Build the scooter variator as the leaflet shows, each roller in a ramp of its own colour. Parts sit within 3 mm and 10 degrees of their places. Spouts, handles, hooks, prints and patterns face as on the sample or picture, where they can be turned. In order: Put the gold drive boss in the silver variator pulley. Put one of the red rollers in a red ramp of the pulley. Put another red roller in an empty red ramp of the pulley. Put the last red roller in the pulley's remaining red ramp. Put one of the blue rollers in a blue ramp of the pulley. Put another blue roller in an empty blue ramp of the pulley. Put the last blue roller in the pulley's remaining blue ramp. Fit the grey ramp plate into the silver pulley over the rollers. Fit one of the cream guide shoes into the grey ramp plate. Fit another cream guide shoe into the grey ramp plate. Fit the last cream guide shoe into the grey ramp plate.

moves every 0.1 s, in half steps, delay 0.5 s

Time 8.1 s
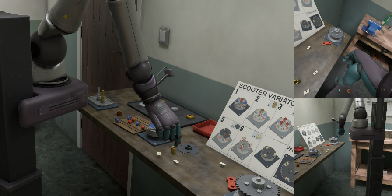C519 R522616495512595529564515424039t515509624i515582625m506544575r490540566l479539560e472483474

R502598591500520477500t501509498i501492498m500500499r500500499l500500499
R500602562499516480500t501520495i502483495m500500497r500500497l500500497
R496590533499512485500t499499501i499503501m500500501r500500501l500500501
R496568516500508489500m500500502r500500501l500500501
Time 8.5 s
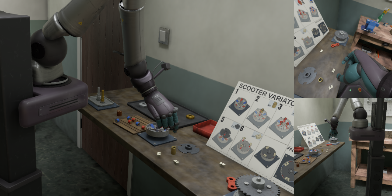C519 R525617518529592528554508417022t515521624i515572625m506544574r490540566l479539560e486491486

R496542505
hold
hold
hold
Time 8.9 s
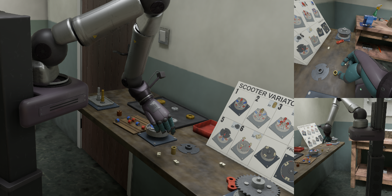C519 R527630535543587524545502411004t516532622i517560623m506543573r490540565l478539558e503512502

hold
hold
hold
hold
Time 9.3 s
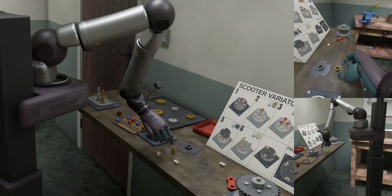C519 R526639537548585522542500409016t514525625i515569626m506543575r490540566l478539559e507522509

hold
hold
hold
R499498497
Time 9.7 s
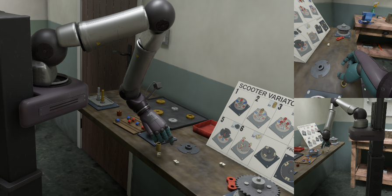C519 R526639537548585522542500409017t514524625i515569626m506544575r490540566l478539559e507523509

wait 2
R491488501500496500500
R482478504500490500500e496484494
R462476511500482500500e494482498
R443480515500474500500
R430494521500470500500
R428504522500468500500
R441516516500472500500
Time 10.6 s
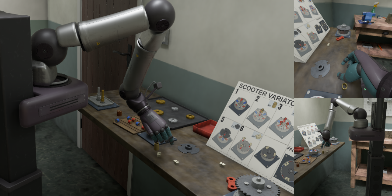C519 R526639537548585522542500409017t514524625i515569626m506544575r490540566l478539559e507522509

R458522510502480501500
R476518506502488501500
R489512502
hold
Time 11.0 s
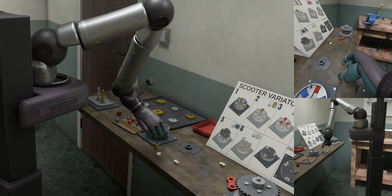C519 R519636539545585528552500415017t514524625i515569626m506544575r490540566l478539559e506520509

hold
hold
hold
hold
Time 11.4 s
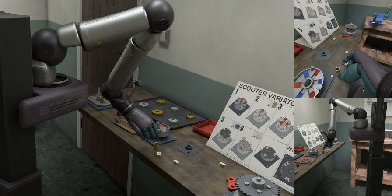C519 R511639542541585533563500422017t514524625i515569626m506544575r490540566l478539559e507524514

hold
R508506501501500498500
R518514503
R526526505
R528534506
R519534505
R512530502
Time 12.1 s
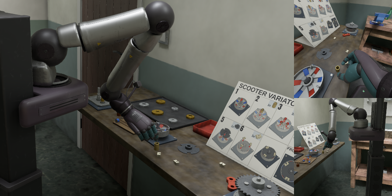C519 R511639542540585534564501423017t514524625i515569626m506544575r490540566l478539559e507524514

R504520500
hold
hold
R498500499
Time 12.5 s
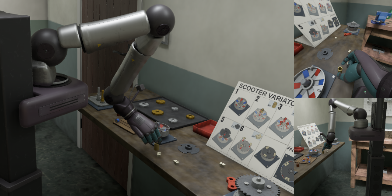C519 R515644543541585534564500423017t514524625i515569626m506544575r490540566l478539559e508527514

hold
hold
Rt500508500i500494500
hold
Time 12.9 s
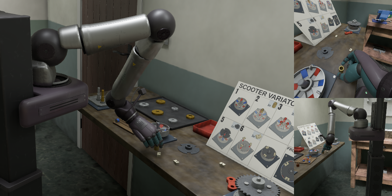C519 R516647543541585534564500423017t514524625i515569626m506544575r490540566l478539559e509530515

Rt500507500i500494500
Rt501506500i501494500
Rt501506500i501494500
Rt501504498i501495498m500500499
Rt501508497i501492497m500500497r500501498l501500499
Rt501513495i502488495r500500497l501500497
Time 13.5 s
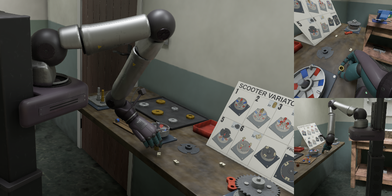C519 R516647543541585534564500423008t514531625i515564626m506543575r490540566l478539559e509530515

R498492499i501489496m500500497r500500497
R498480499t501512496m500500497r500500497l501500497e496488492
R498460499m500500497r500500497e492468486
R499440502m500500497r500500497l500501498e485446484
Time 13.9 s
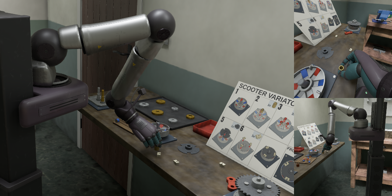C519 R516647543541585534564500423005t515532625i516562626m506544574r490540566l478539559e509530515

R500418511m500500497r500500497l500500498e476422485
R500396523e463402486
R500394551m500500497r500501498l500501498e459406502
R501410584e463432525
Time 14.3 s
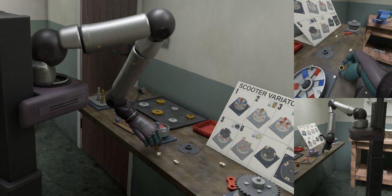C519 R516646543541585534564500423004t515533624i515561625m506544570r490540562l479539556e508530515

R502440608m500500497r500501498e474464548
R503470617e486496561
R504494602m500501498r499501499l500501499e495516560
R502510575e500528551
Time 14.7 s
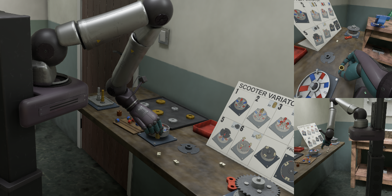C519 R516633545541585534563500423004t515533624i515561625m506544567r490540559l479540553e505519512

R501514548e504526536
Rr500502499e503518520
hold
hold
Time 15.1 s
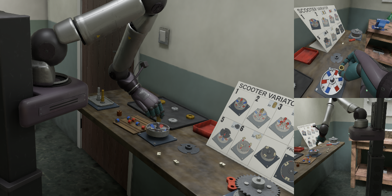C519 R517624559541585534563500423004t515534624i515562625m506544564r490541557l479541552e501511517

hold
hold
hold
hold
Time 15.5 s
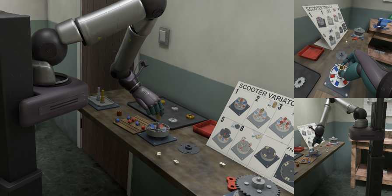C519 R517625569541585534563500423005t515534624i515562625m506545563r490543556l478542551e501514524

R498512499498500499500
R499526502
R499538502
R500542500498500499500
R499544497
R499544497
R499542497
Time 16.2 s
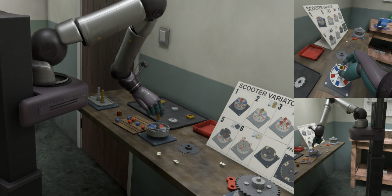C519 R517626570541585534564500423005t515534624i515562625m506545563r490543556l478542551e501515525

R499538497e510536508
R498526499
hold
hold
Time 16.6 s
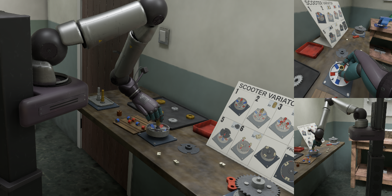C519 R518632570541585533564499423005t515534624i515562625m506545563r490543556l478542551e502520528

hold
hold
Rt500506499i501494499
Rt500499500i500499500
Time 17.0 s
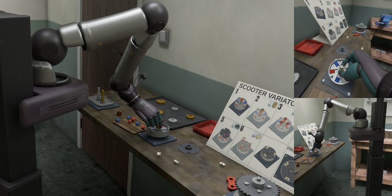C519 R517639570541585533564499423005t515534624i515562625m506545563r490543556l478542551e504526530

Rt500498500i500502500
Rt500496500i500504500
hold
Rt501497500i500502500m500500502r500499501l500499501
Rm500499506r500499502l500500503
Rm500497505r500498506l500499504
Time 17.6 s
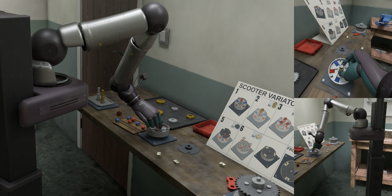C519 R517639570541585533564499423006t515533624i515562626m506545563r490543556l478542551e504527530

Rt500499500m500500505r500499504
Rm500501504r500499506l501498505
R499492497m500501504r500499505l501498503
R499480497r500499503l501499503
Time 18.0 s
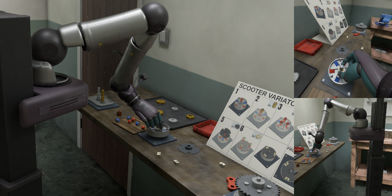C519 R517639570541585533564499423011t514529624i515566626m506545563r490543556l478542551e504527530

R495466502m500500502r500500502
R486454508500498500500m500500502
R466452523500496500500l500500501
R438456545500494500500
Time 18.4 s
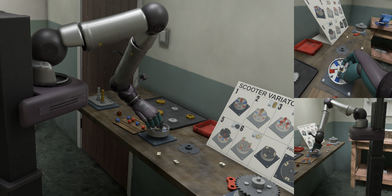C519 R517639570541585533564499423012t515528624i515566626m507543569r490541561l478540555e504527530

R412468563500492500500e477498555
R394480578502490501500
R386494583502490501500
R383506584502490501500
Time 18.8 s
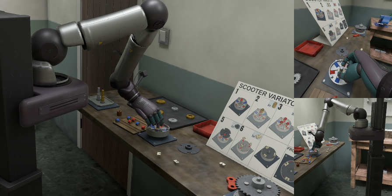C519 R517635570541585533564499423013t515527624i515566626m507544573r490540566l479539559e503523529

R390524578500490500500
R405542567500490500500e461564588
R430552551
R456554531502494501500
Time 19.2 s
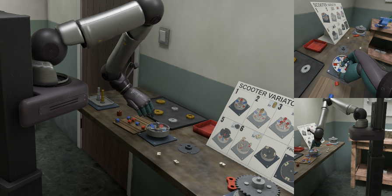C519 R506630579540585535567499425013t515527624i515566626m507544574r490540566l479539560e499521536

R478542513
hold
hold
hold
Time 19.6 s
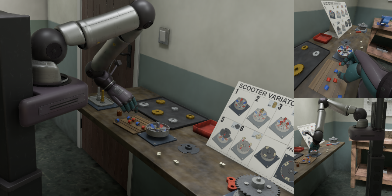C519 R488632592538585537571499429013t515527624i515566626m507544574r490540566l479539560e493528551

hold
R500500500
hold
hold
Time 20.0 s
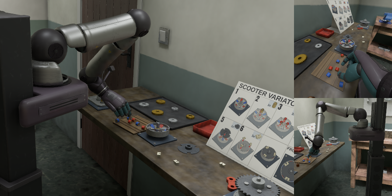C519 R483640596537585538572500431013t515527624i515566626m507544574r490540566l479539560e490535557

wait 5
R501498496
hold
hold
R508506501
R518514504
R527526508
R529534509
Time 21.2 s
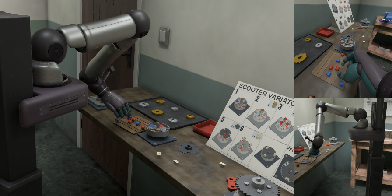C519 R483640596537585538572500431013t515527624i515566626m507544574r490540566l479539560e490535557

R521534506
R511530504500498500500
R504520501
hold
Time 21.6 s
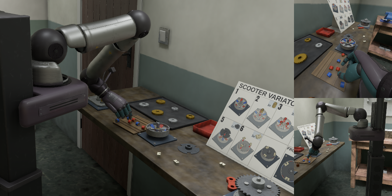C519 R484641597536585538572500431013t515527624i515566626m507544574r490540566l479539560e491536557

hold
R501500498
hold
hold
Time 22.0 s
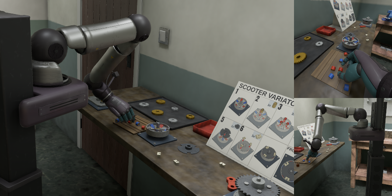C519 R488647598536585538573500431013t515527624i515566626m507544574r490540566l479539560e491539557

Rt500505500i500495500
hold
Rt500505500i500494500
Rt500505500i501494500
Rt500504500i501494500
Rt500501500i501497500
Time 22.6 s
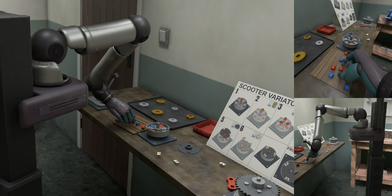C519 R488648598536585539573500432012t515528624i515566626m507544574r490540566l479539560e491540558

Rt500504498i500495498r500500499l500500499
Rt501509497i501491496m500500497r500500497l501500498
Rt501512496i502489496l501500497
Rm500500497r500500497
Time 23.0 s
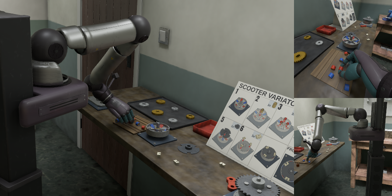C519 R488648598536585539573500432003t515533625i516559626m507544574r490540566l479539560e491540558

R501492498m500500497r500500497l501500497
R501480498i501489496m500500497r500500497
R501466496499504502500m500500497r500500497l500501498
R502452494497510503500m500500497r500500497l500500498
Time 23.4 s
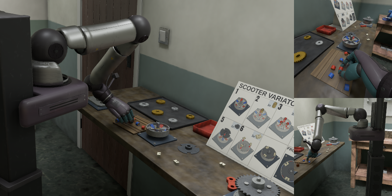C519 R488648598536585539573500432002t515534624i516558625m507544573r490540565l479539559e491540558

R509442488493520506500e510466478
R518434481490528509500m500500497r500501498l500501498e520460463
R529436468488534515500e523460455
R540444457487538517500e529464447
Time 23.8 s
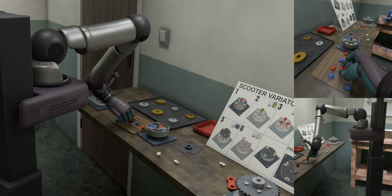C519 R488646598536585539573500432001t515534624i516558625m507544568r490540561l479539555e491540558

R546458447489540517500m500501498r499501499l500501499
R551470442489542519500
R552482441490542520500
R555490439490542520500t502511497r500501499l500501499
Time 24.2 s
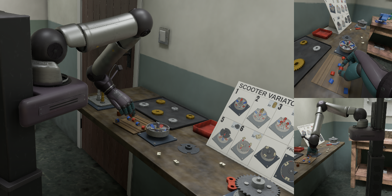C519 R489637596537587532565500424002t515534624i516557625m507544565r490541558l479540552e492534554

R555496437492542521500
R556498436492542521500
R556502436495540519500e531512435
R553508439496536518500
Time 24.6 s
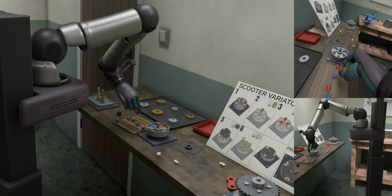C519 R496631588534592518547500412002t515534624i516557625m507545563r490542557l478541551e497529546

R545514448497530514500
R533518463498522512500
R520518475499514508500
hold
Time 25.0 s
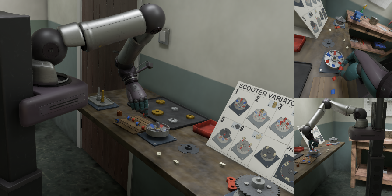C519 R504631579527596508529500404002t516534624i516557625m507545563r490542556l478542551e502528536

hold
hold
hold
hold
